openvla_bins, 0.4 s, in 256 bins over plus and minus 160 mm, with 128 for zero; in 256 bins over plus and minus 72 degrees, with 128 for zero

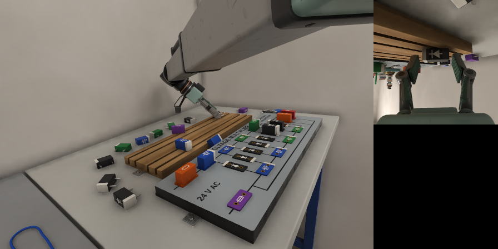R 113 -56 863, 76 61 20, -1 -30 96, 57. Base. Camera 256, -9 -95 -30

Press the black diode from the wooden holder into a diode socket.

129 130 129 128 128 128 151 128 128 128
